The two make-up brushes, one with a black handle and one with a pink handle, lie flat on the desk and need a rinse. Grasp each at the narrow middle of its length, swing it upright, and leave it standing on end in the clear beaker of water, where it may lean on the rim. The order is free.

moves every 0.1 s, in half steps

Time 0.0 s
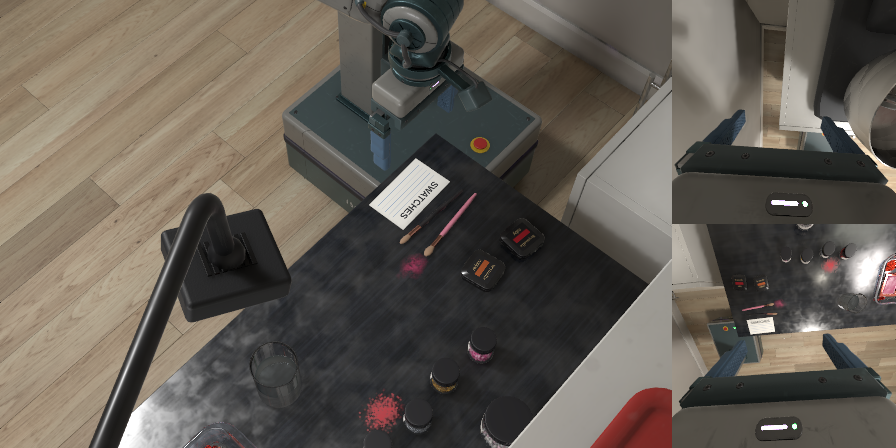C559 R514724417500600500431500428110e436655462 L732765560500600500431500428110e662745606

R498496503 L499498502
R498498503
R496502502500498500500 L499498502
R494508501497494501500
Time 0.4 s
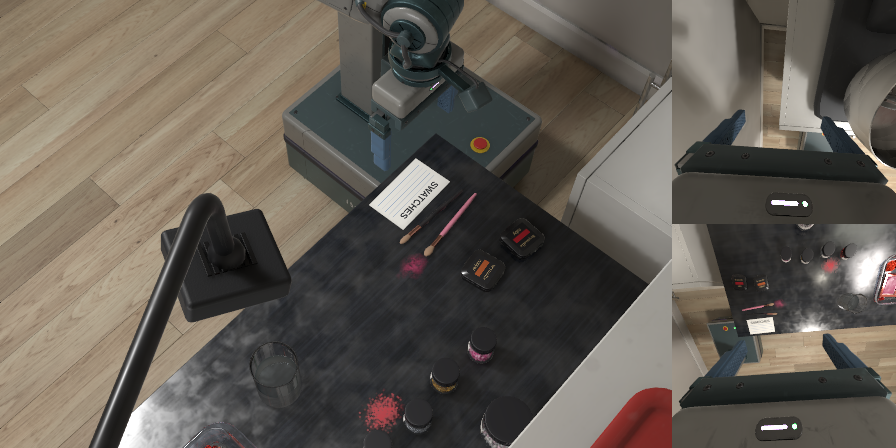C559 R514724416500600500431500427110e437655462 L732766560500600500431500428110e662745606

R492516497497490501500
R488522493494486501500
R486532489494482501500
R485540486492478502500
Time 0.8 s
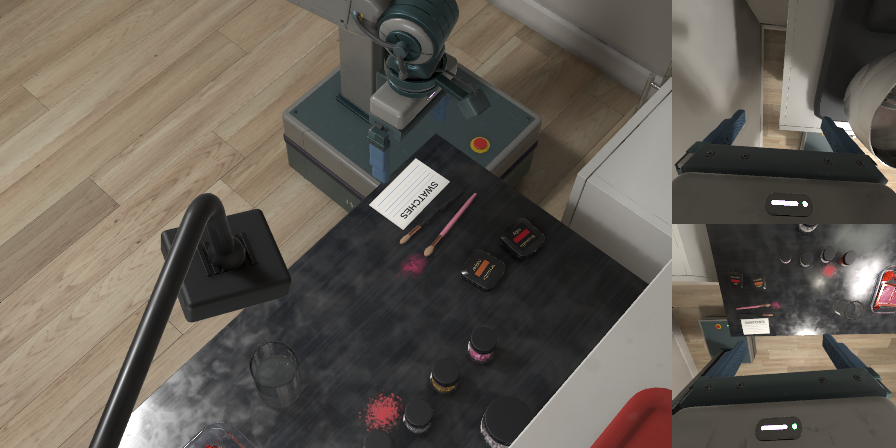C559 R512729415499600497438497422110e435661462 L732766560500600500431500428110e662745606

R484548485492474502500
R484556485491472504500
R485564483490468505500
R485570483487464506500e491586499
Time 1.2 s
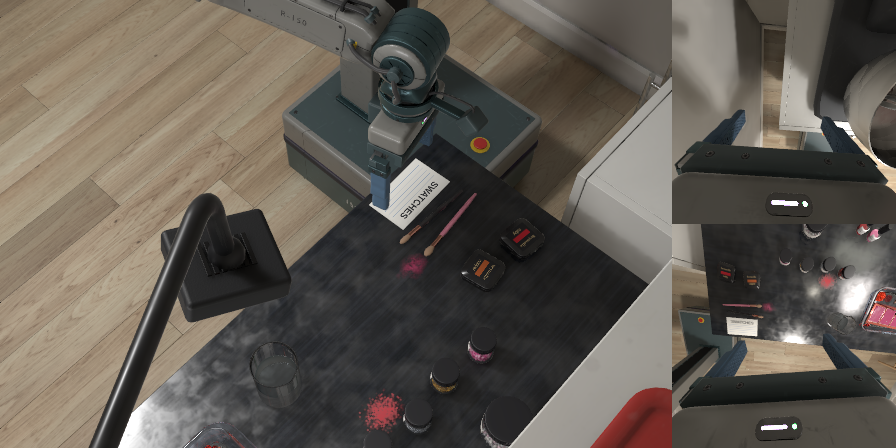C559 R510739411498600492452492413110e433672461 L732765559500600500431500428110e662745606

R486576484487462506500e488610504
R490582486485460505500e490630505
R491586487485458509500e496630514
R495590490484456511500
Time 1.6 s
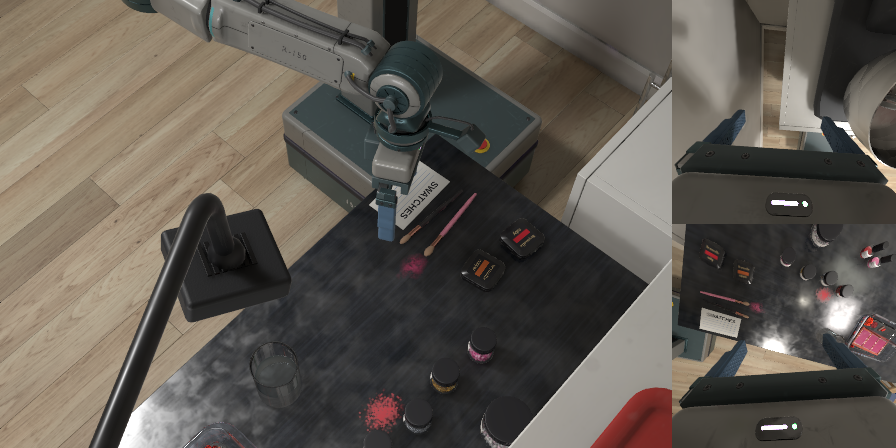C559 R509753408497599484475483405110e432690462 L732765560500600500431500428110e662744606

R500594493483456513500
R507592497483456513500
R511594502482456514500
R516592508482458517500
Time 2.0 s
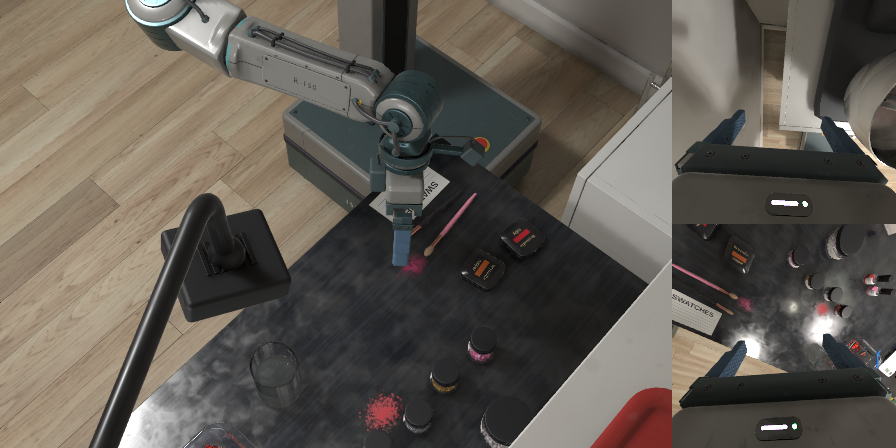C559 R510770407495596473501473404110e433713466 L732766559500600500431500428110e662745606

R520590513481458519500
R527586517483460520500
R530582524483462523500
R534576529485464524500
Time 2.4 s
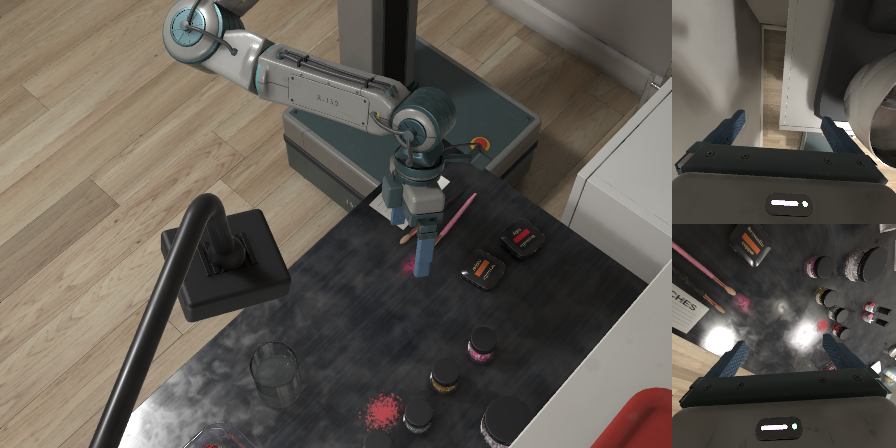C559 R514783409492593464524467409110e440738475 L732765560500600500431500428110e662745606

R537570535486466526500
R538562541487466528500
R540556546489470529500
R539550551492472528500
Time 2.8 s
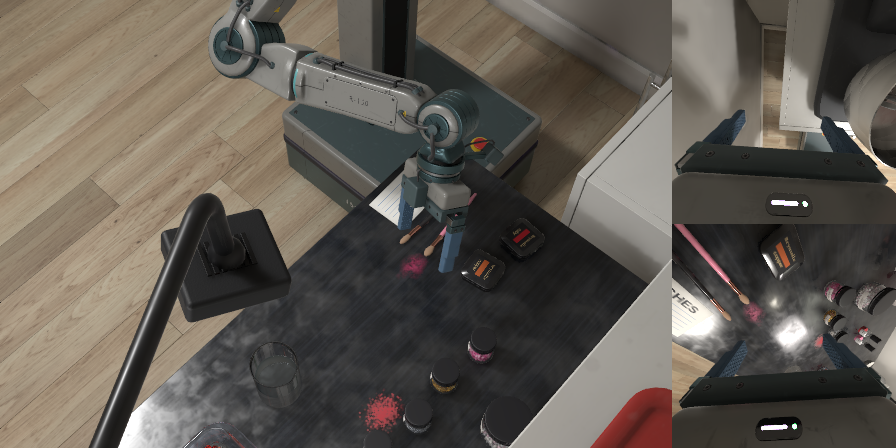C559 R521796416485588454549466420110e452759488 L732766560500600500431500428110e662745606

R540542553494476529500
R540534556494476529500
R539528558496480528500
R538522559499482528500
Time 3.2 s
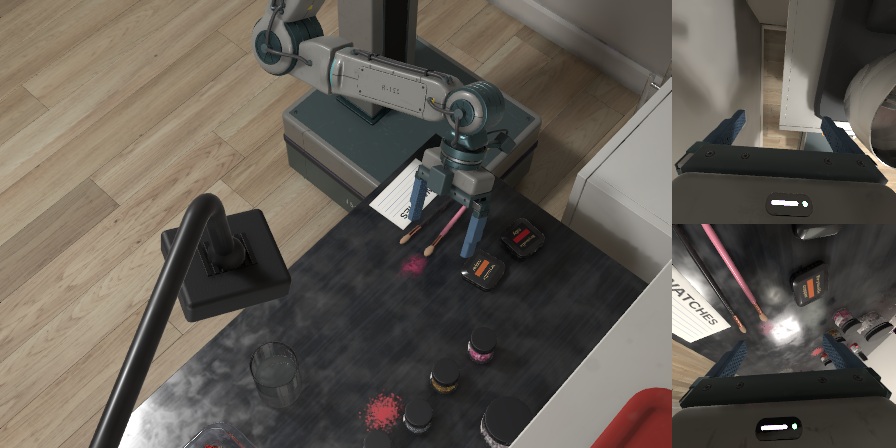C559 R528802425478583450564474428110e467774503 L732766560500600500431500428110e662745606

R535516560499484528500
R534510559500484526500
R530506557501486524500
R528502553504488524500
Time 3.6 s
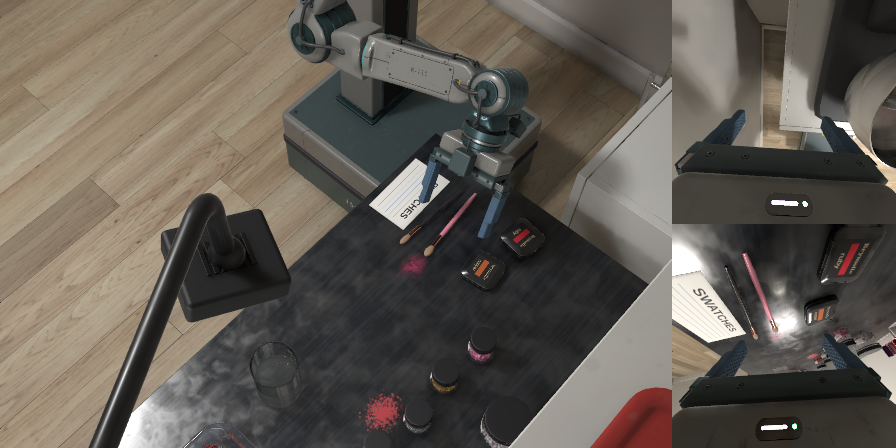C559 R534804435470580448574485434110e480782517 L732766560500600500431500428110e662745606

R524500548505492522500
R522498544504492519500
R518496539505494515500
R515494536504494512500
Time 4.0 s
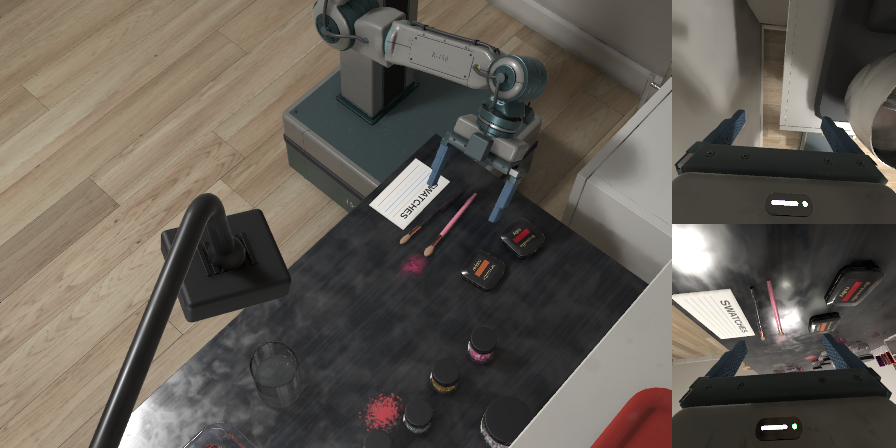C559 R537804442464578448578495438110e491785527 L732766560500600500431500428110e662745606

R512494529503496511500
R509496522504496509500
R505496515
R502498508
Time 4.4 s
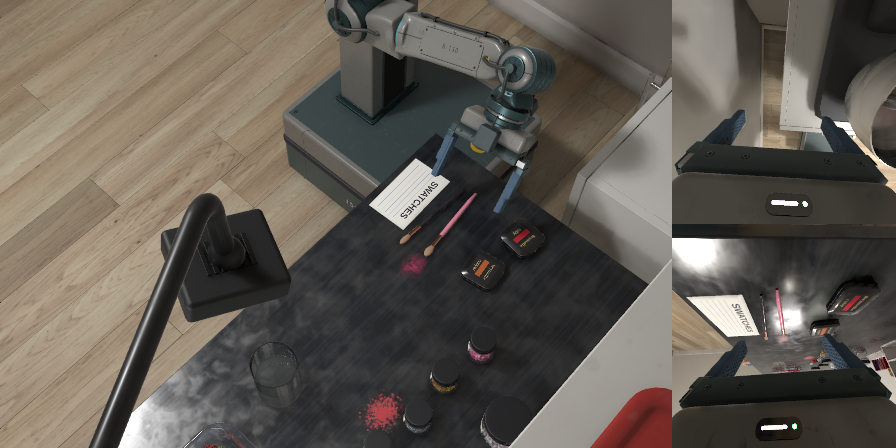C559 R539803446461577449579500439110e496785532 L732766560500600500431500428110e662745606

R500498504
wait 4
R497498501
hold
hold
R492504497500500500460
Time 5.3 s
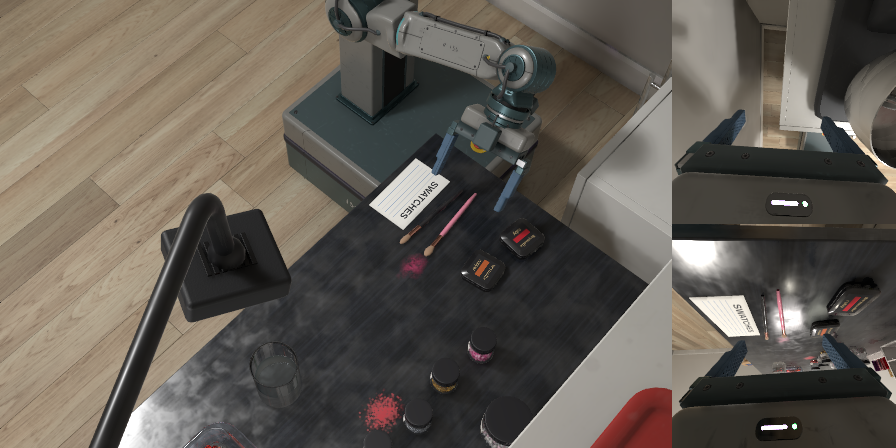C559 R539803446461577449579500439110e496785533 L732766560500600500431500428110e662745606

R488510493500500500460
R485516490500500500460
R486520489
R488520490
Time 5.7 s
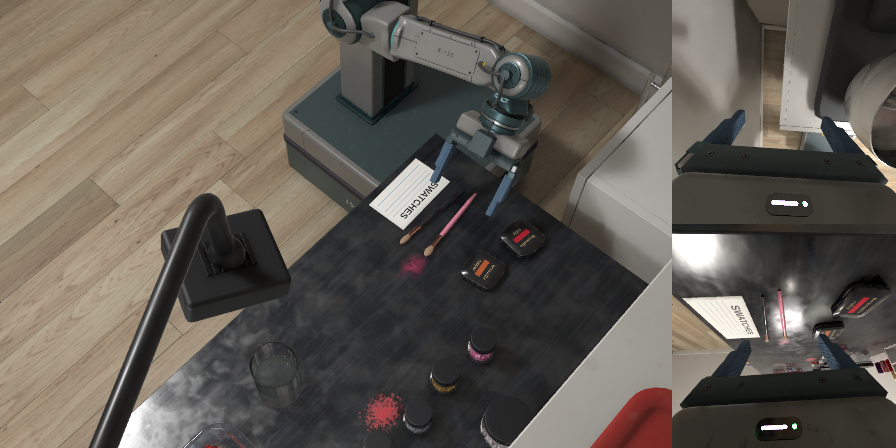C559 R537806444461577449579500439087e494785532 L732766560500600500431500428110e662745606

R488520490500500500460
R489520491500500500460
R489522491500500500461
R490522489
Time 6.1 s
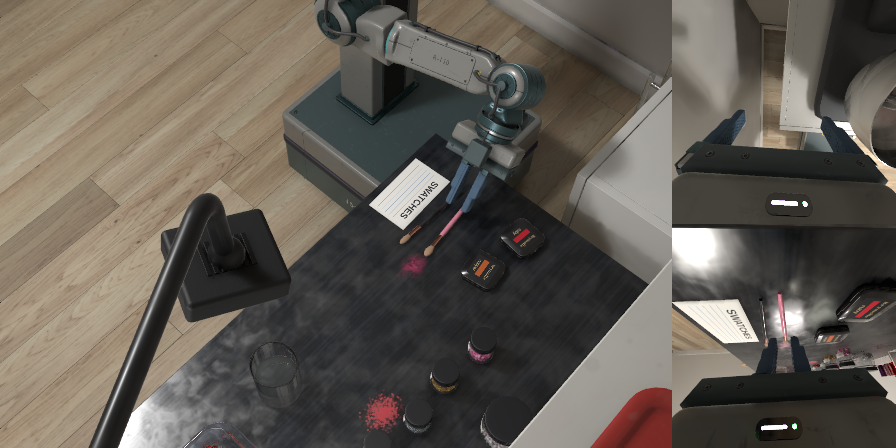C559 R536810443461577449579500439019e491785530 L732766560500600500431500428110e662745606

R488524490
R489528488
R489532488
R491530492
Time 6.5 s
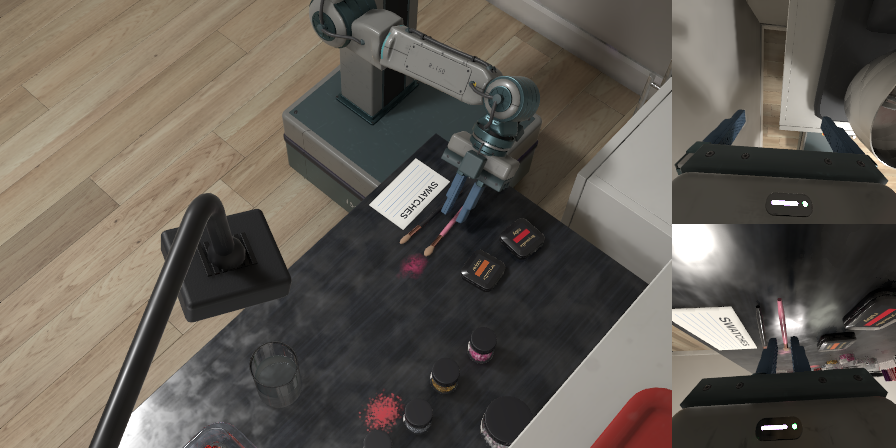C559 R534815441461577449579500439019e489785529 L732766560500600500431500428110e662745606

R493522496
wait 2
R498498499
R498498499500500500482
hold
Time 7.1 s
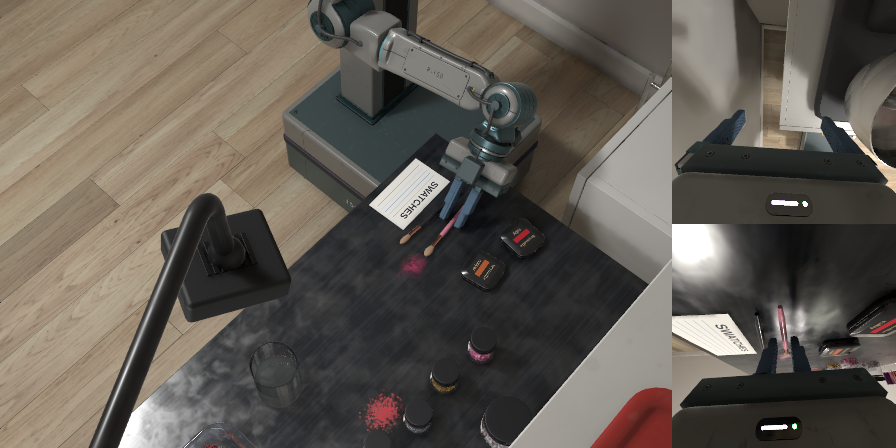C559 R534818440461577449579500439019e489785529 L732766560500600500431500428110e662745606

hold
hold
hold
hold
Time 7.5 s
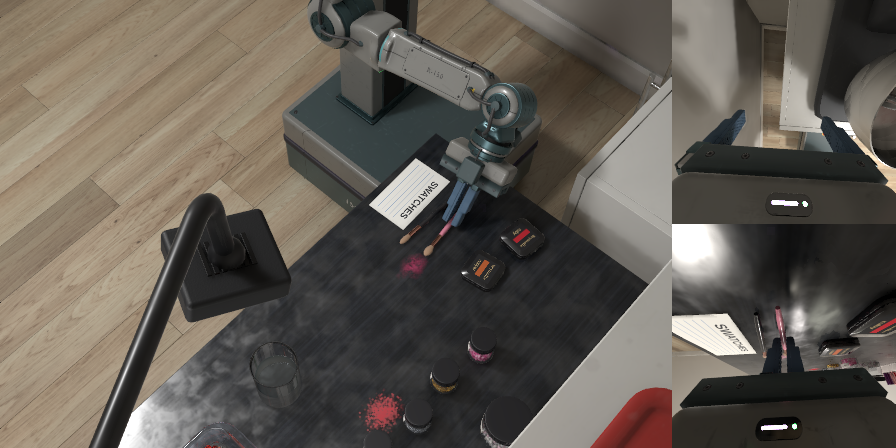C559 R534818440461577449579500439007e489785528 L732766560500600500431500428110e662745606

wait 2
R497482501
R496462500498502499500
R490440489502504494500
R484426473504508486500
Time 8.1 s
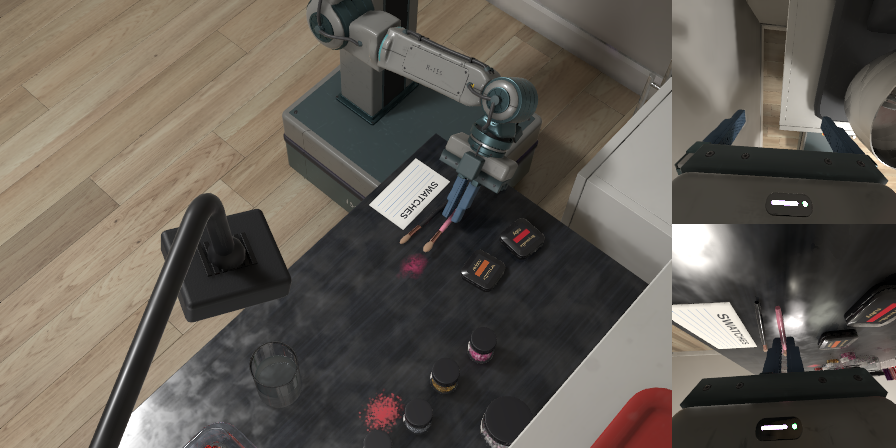C559 R533813440461577449579499438007e488784527 L732766560500600500431500428110e662745606

R468422449508514476500
R456424427511520467500
R447428415515524465500
R443430410518524464500
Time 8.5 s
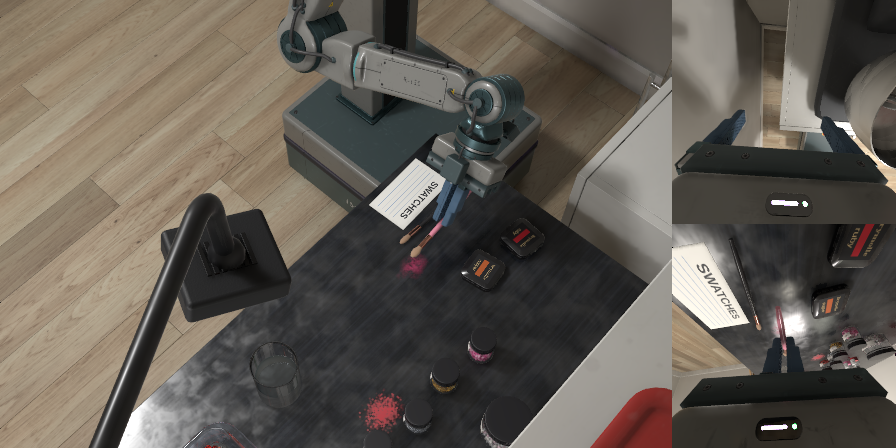C559 R527801429469585457571491431007e474777505 L732766560500600500431500428110e662745606

R444428408518526464500
R443430407518526464500
R443434407520528461500
R441440406521530459500
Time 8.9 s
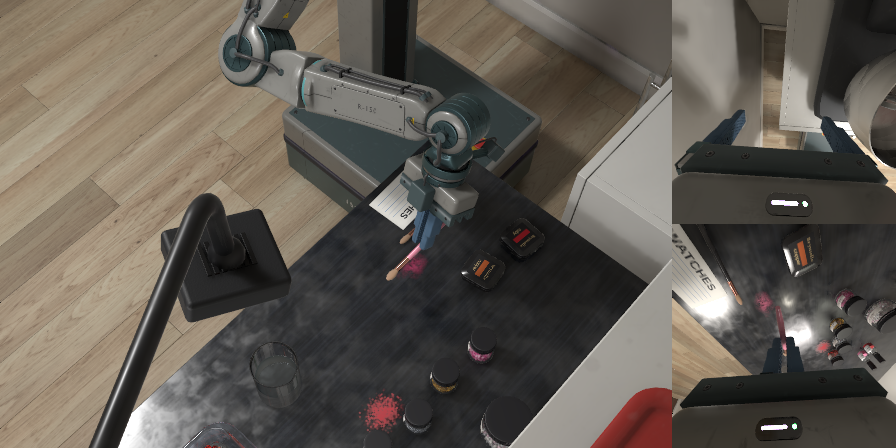C559 R518790413482594470558485420007e454755480 L732766560500600500431500428110e662745606

R438446407522532454500
R434452406523534453500
R427456409521536452500
R422460411519536451500
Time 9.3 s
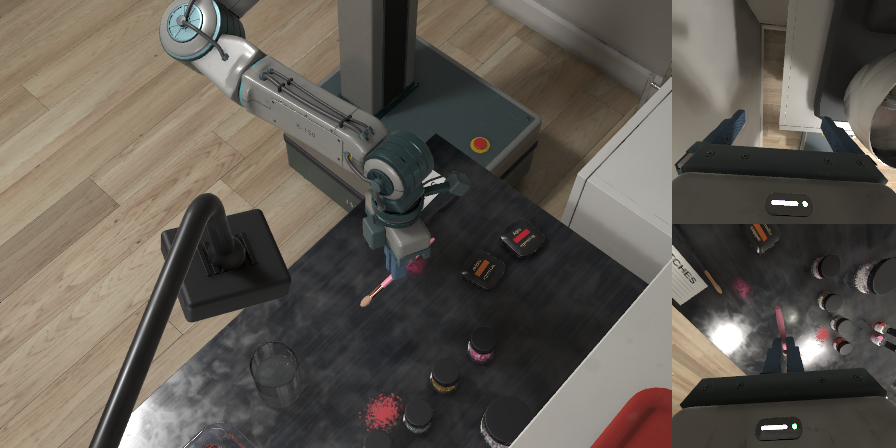C559 R507782397503599484537484408007e440728468 L732765559500600500431500428110e662745606

R417460415518536450500
R412460419515538450500
R406460424513538449500
R403460429511540448500
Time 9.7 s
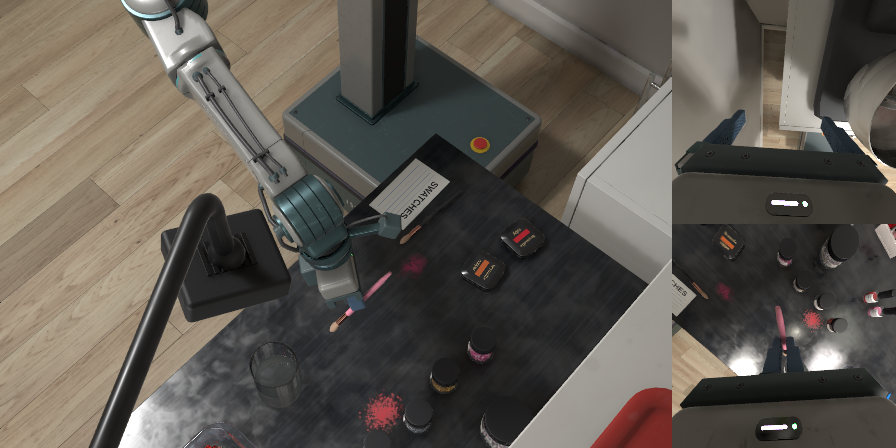C559 R493777383528595491512487402007e432707465 L732765559500600500431500428110e662745606

R399464439510540447500
R398470448510542447500
R397480461507542448500
R399490469505542451500
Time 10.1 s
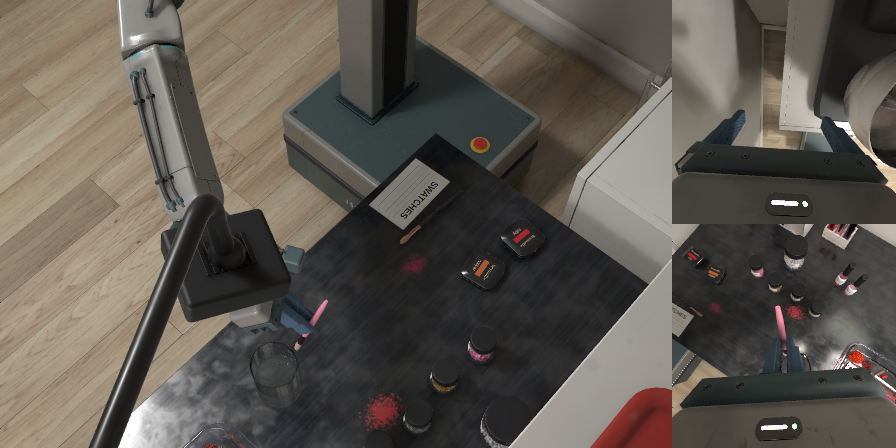C559 R476773373553583487486494401007e429696464 L732765560500600500431500428110e662745606

R410496479501536461500
R429498486499530468500
R455498496498518480500
R478498501499510490500
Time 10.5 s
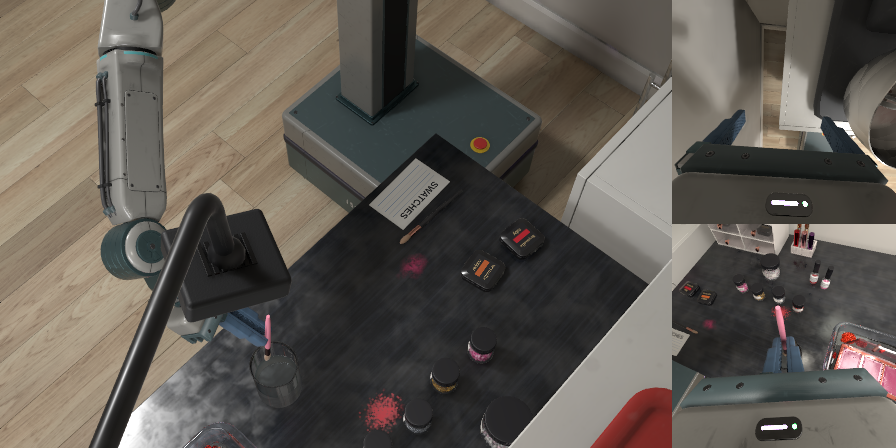C559 R463773369566572476467499405007e428697466 L732765560500600500431500428110e662745606

hold
hold
hold
hold
hold
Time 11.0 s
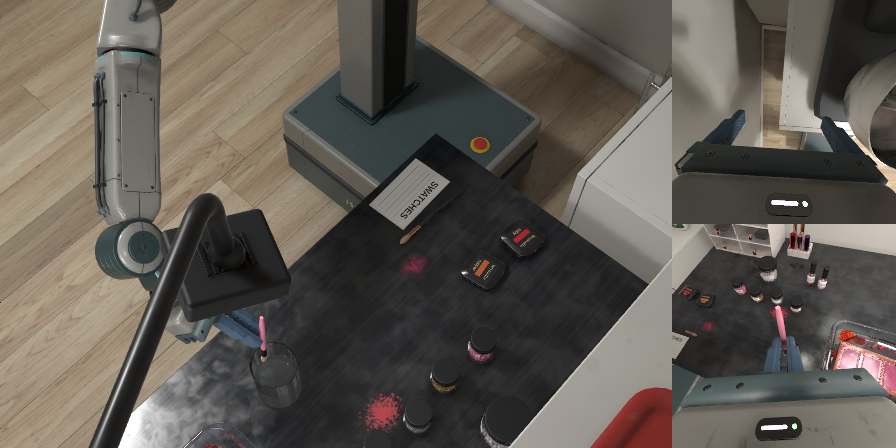C559 R462773369566571475466499406007e428697466 L732765559500600500431500428110e662745606

R508498503
R518502502
R527510498
R530522498500498500500
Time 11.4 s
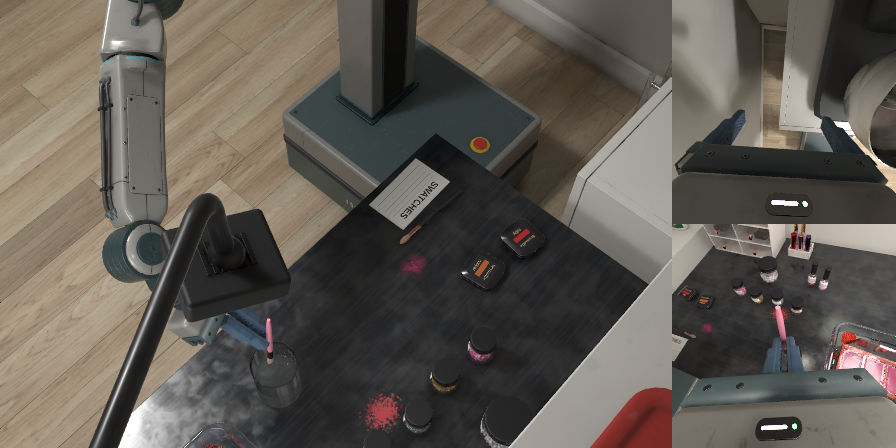C559 R465775369566571476466499406007e428701467 L732765560500600500431500428110e662745606

R524544499
R517564499
R509576501
R505578503
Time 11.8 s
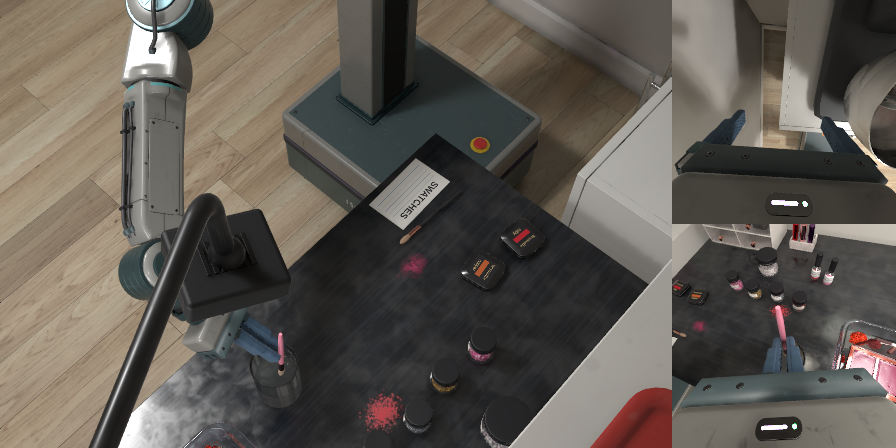C559 R467785368567570476467500406007e433716467 L732765559500600500431500428110e662745606

R502570504
R502560504
R502546504
R501536503
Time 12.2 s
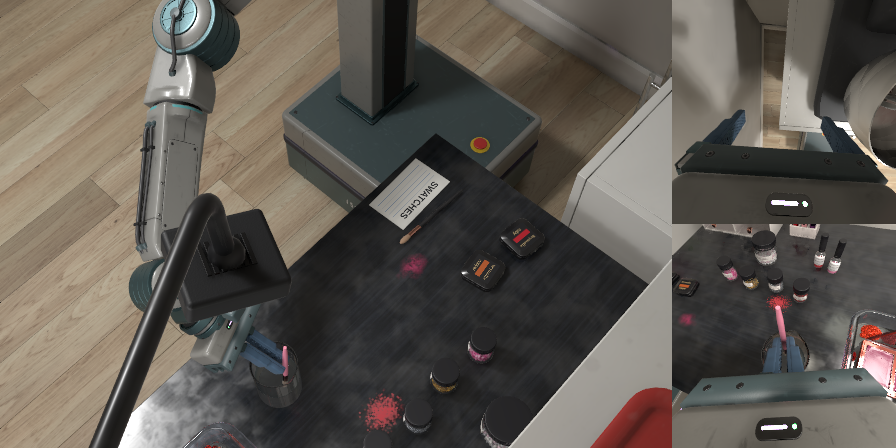C559 R468796368567571476467500406007e440726467 L732765560500600500431500428110e662745606

R501524503
R500514504500500500510
R501504503500500500508
R500500504
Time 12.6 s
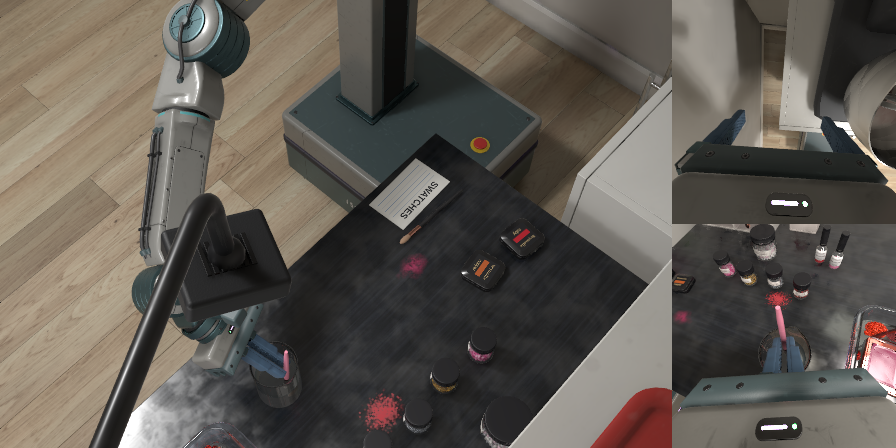C559 R468799368567571476467500406007e443729466 L732765559500600500431500428110e662745606

hold
hold
hold
hold
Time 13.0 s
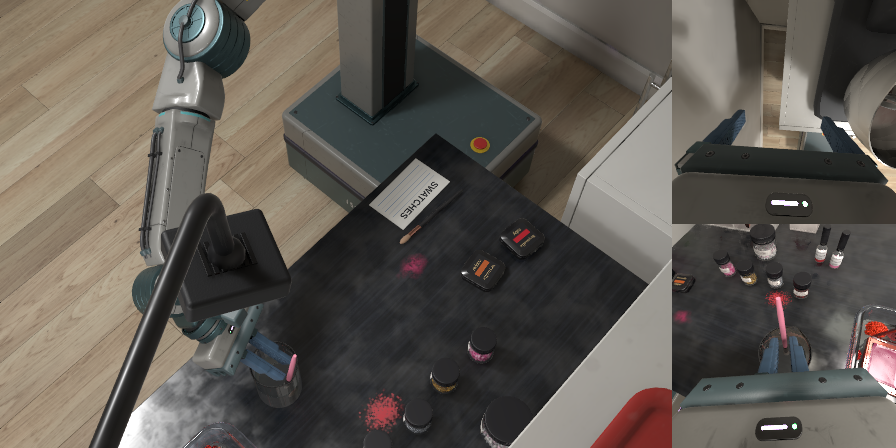C559 R468799368567571476467500406015e443729466 L732765560500600500431500428110e662745606

hold
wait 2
R501494506
hold
R501494506
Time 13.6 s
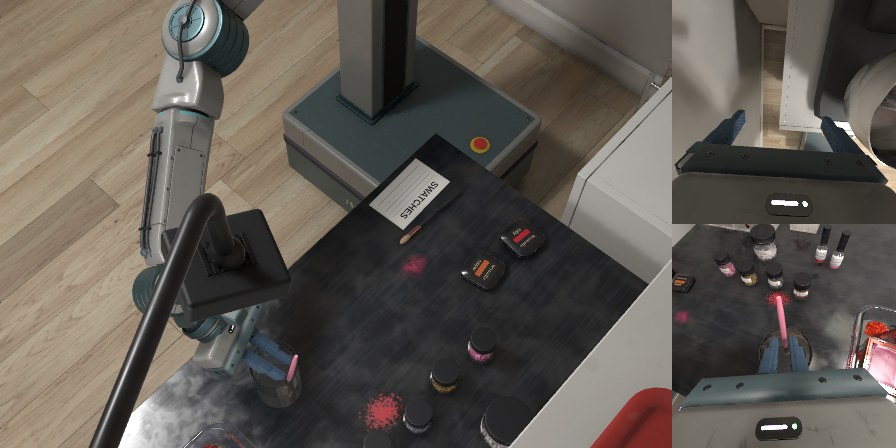C559 R468799368567571476467500406015e443729466 L732765559500600500431500428110e662745606

hold
hold
R501482503
R501466503500500500503
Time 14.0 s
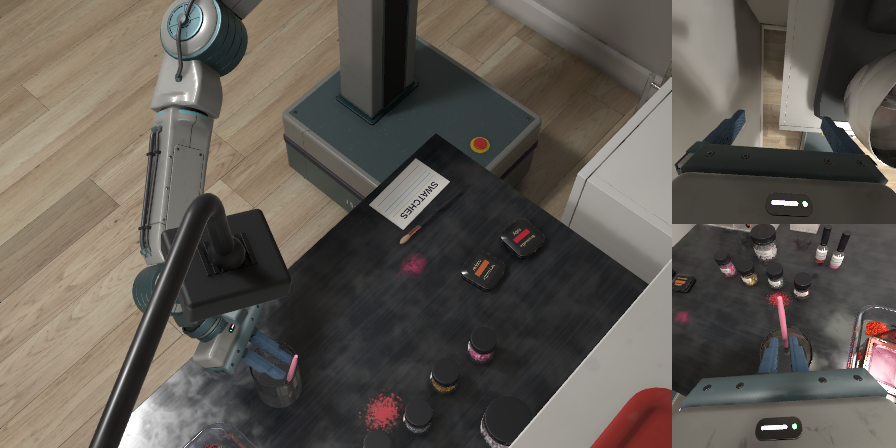C559 R468798368567571476467500406015e442728466 L732765559500600500431500428110e662745606

R498440503
R496426510500498504500
R498438534504486524500
R504464561509470546500
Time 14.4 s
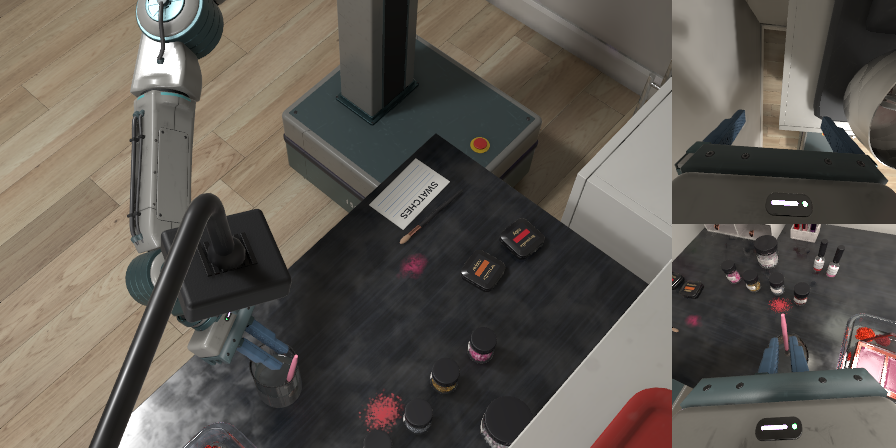C559 R467789370564573478468499405015e434719468 L732765559500600500431500428110e662745606

R528492584511456561500
R556508592510450567500
R581514589504452564500
R596512584499456558500
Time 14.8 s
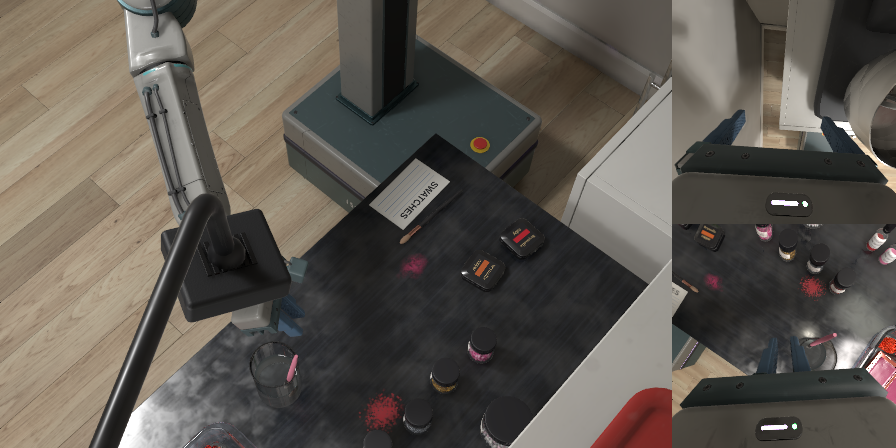C559 R475790383537593496495498400018e429708467 L732766560500600500431500428110e662745606

R601510580492460550500
R601512580488462545500
R596516584487464544500
R592518586484466544500 L500498504
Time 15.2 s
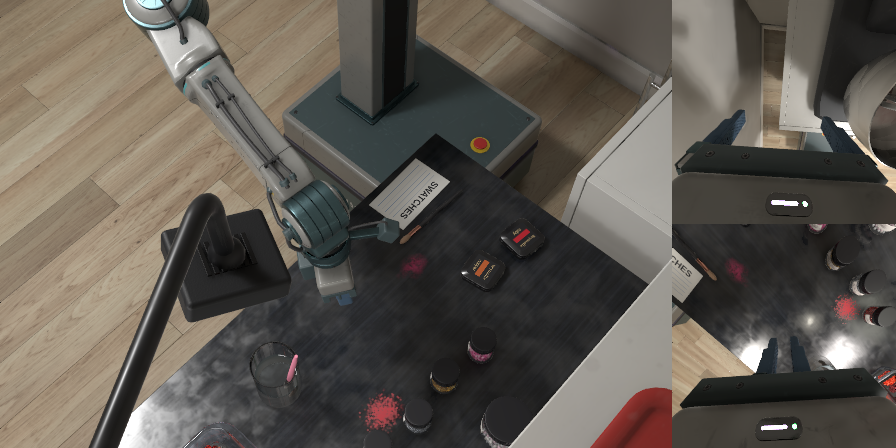C559 R490792395514599497516495401018e432718469 L732765559500600500431500428110e662745606

R587522590481468545500
R582524594478468546500
R578526598477468544500
R574526601478470543500
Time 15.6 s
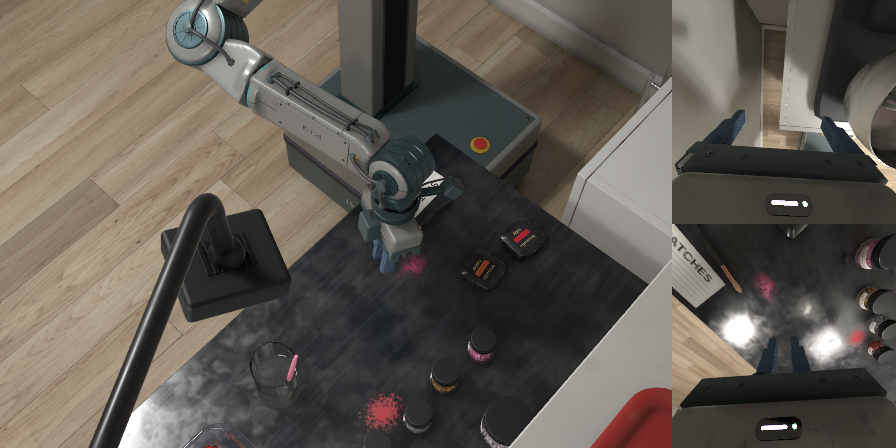C559 R506797412486598485539492408018e443743477 L732766560500600500431500428110e662745606

R570530603479472541500
R569532605480474539500
R568534602481476538500
R566532598482476536500
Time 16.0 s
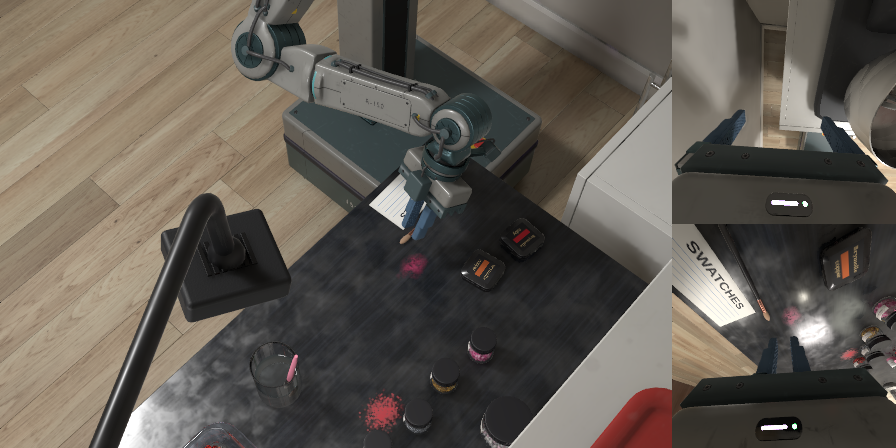C559 R518803429469590470555492417018e463770497 L732766560500600500431500428110e662745606

R560528592484478537500
R552524582485480535500
R538520564489486529500
R524520544492490521500
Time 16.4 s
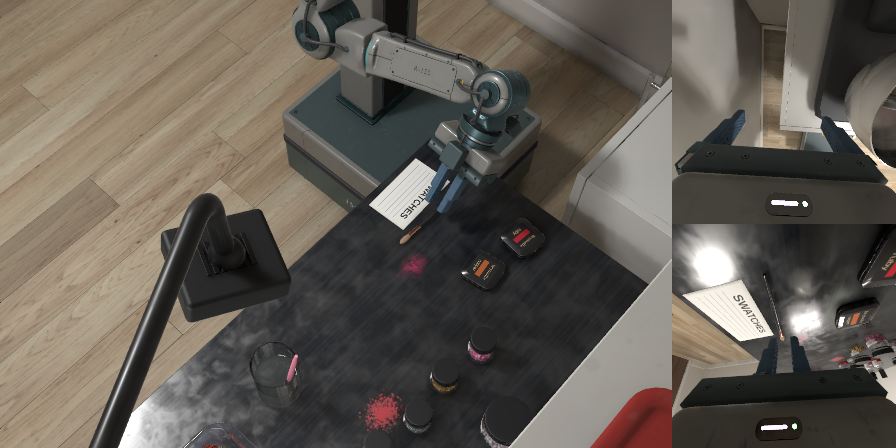C559 R528808443456580459566497425018e484783523 L732766560500600500431500428110e662745606

R511514524496494514500
hold
hold
R497500501
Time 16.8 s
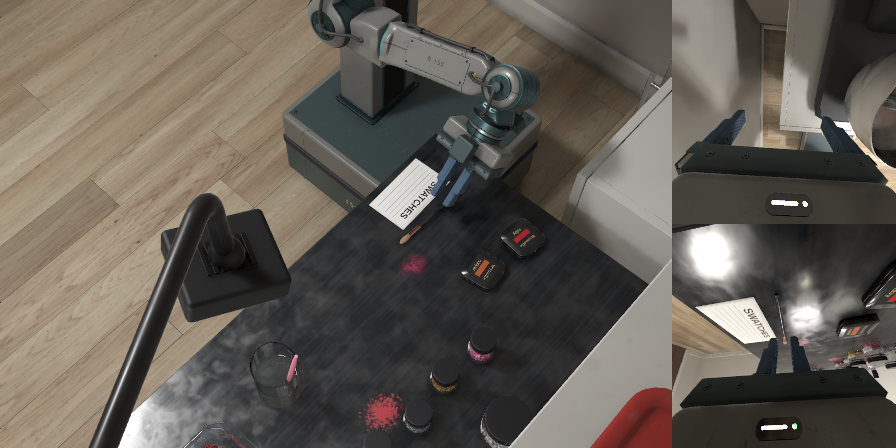C559 R529810446453577456568500427018e489785529 L732766560500600500431500428110e662745606

hold
hold
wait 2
R497500498
R495502497
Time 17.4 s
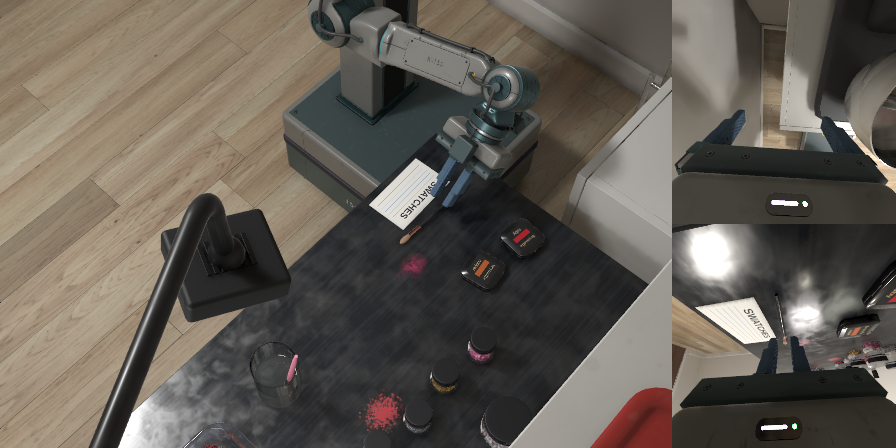C559 R529810446453576456568500427018e489785529 L732766560500600500431500428110e662745606

hold
hold
hold
R493512496
R486524491499498497500
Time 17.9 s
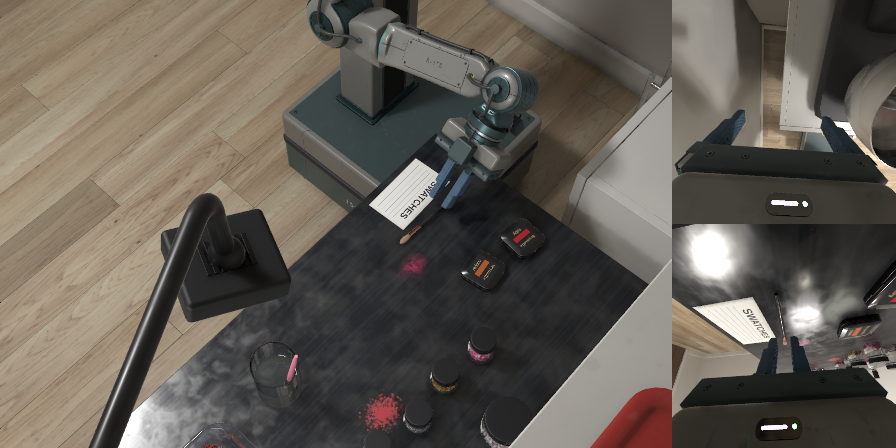C559 R529811446453576456568500427018e488785529 L732766560500600500431500428110e662745606

R483534489
R484534492
R490526494
R494518498500500500500
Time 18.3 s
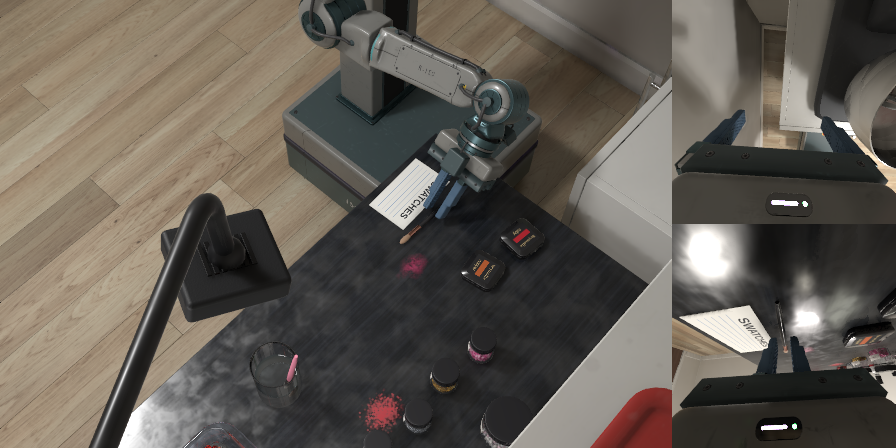C559 R527816444454577456568499427018e485784528 L732766560500600500431500428110e662745606

hold
R499504502
hold
R497500501500500500482
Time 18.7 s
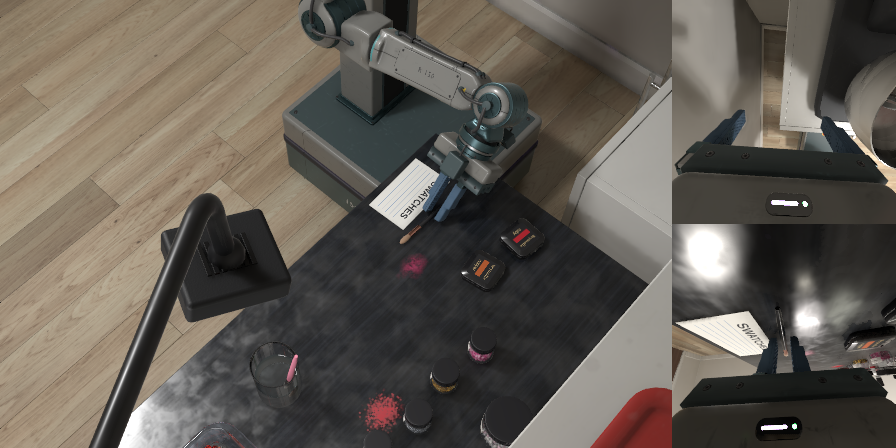C559 R526818444453577456568499427018e485784528 L732766560500600500431500428110e662745606

R498498499
hold
hold
hold
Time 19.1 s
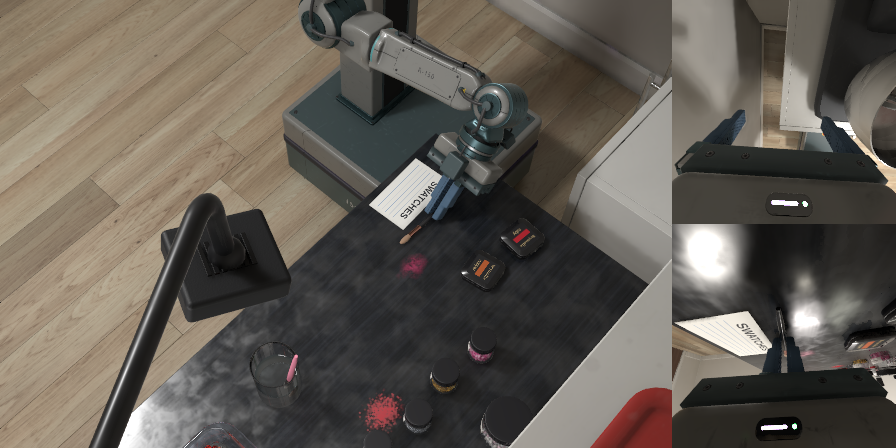C559 R526818444453577456568500427007e485784528 L732766560500600500431500428110e662745606

hold
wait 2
R499480502
R496460500498502499500
R487438487492512490500
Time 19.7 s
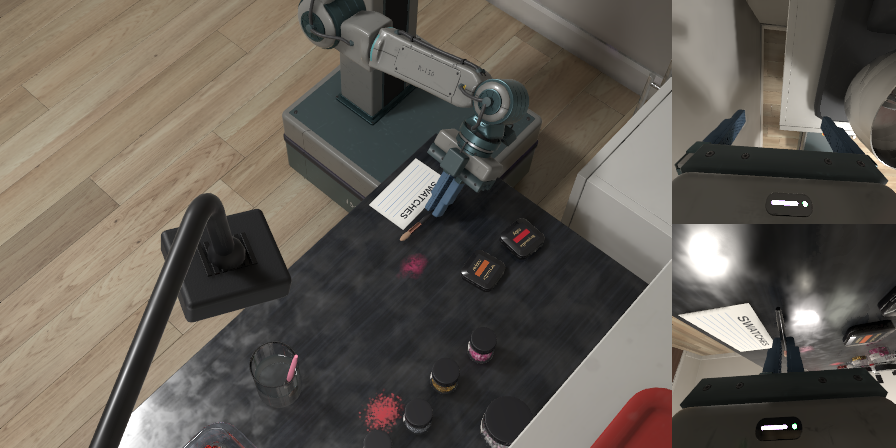C559 R526814444454577456568499427007e485784528 L732766560500600500431500428110e662745606

R473426471484524480500
R455426451473540469500
R443430436466554460500
R438434426460562454500
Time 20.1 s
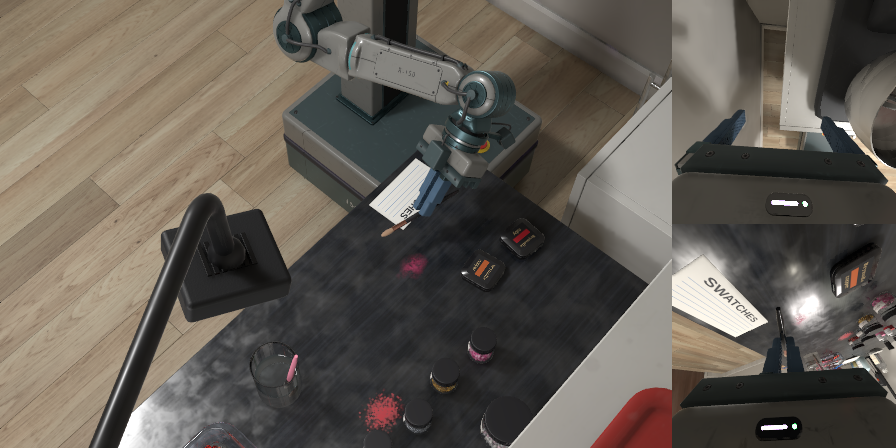C559 R519802435457578454547476415007e474780516 L732766560500600500431500428110e662745606

R439434421460566451500
R440436419458568450500
R441438418457568452500
R439442417457568452500
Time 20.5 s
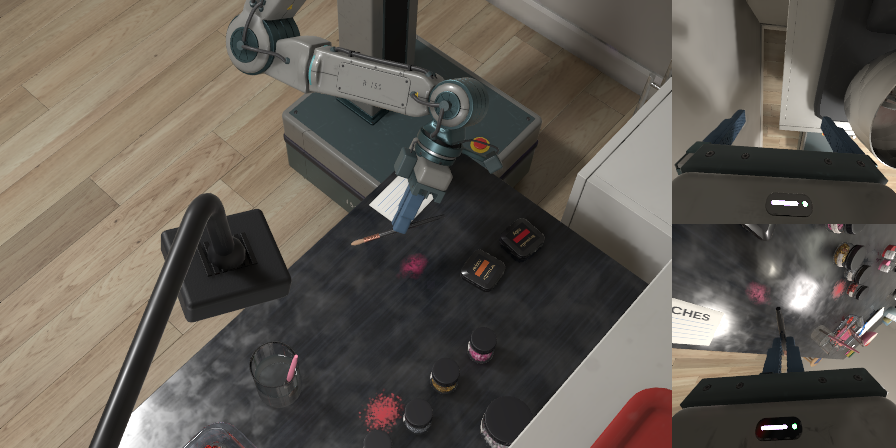C559 R509792421461578451502447415007e457768498 L732766560500600500431500428110e662745606

R436446417457568452500
R435450419458568450500
R434454421458568450500
R436456422458570450500
